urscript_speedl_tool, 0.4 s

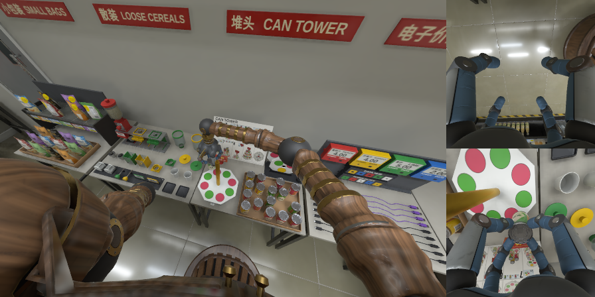R -76 781 561, 1 100 -2, -38 2 93, 45, tips 0 -33 178, 33 0 177, 0 32 177, -32 0 177. L -746 908 142, 0 100 0, 89 0 45, 120, tips 0 70 179, 69 0 179, 0 -69 179, -69 0 179. Base. Camera 934, 0 76 65, 100 0 0

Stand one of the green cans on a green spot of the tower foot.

speedl(in_tool([0.093, -0.060, 0.114, 0.00, 0.01, -0.07]), a=5) # right
rq_move(215) # right
set_thumb([0.000, 0.000, 0.000]) # right
set_index([0.000, 0.000, 0.000]) # right
set_middle([0.000, 0.000, 0.000]) # right
set_ring([0.000, 0.000, 0.000]) # right
speedl(in_tool([-0.001, 0.000, -0.001, 0.00, 0.00, 0.00]), a=5) # left
rq_move(98) # left
set_thumb([0.000, 0.000, 0.000]) # left
set_index([0.000, 0.000, 0.000]) # left
set_middle([0.000, 0.000, 0.000]) # left
set_ring([0.000, 0.000, 0.000]) # left
set_base([0.000, 0.000, 0.000])
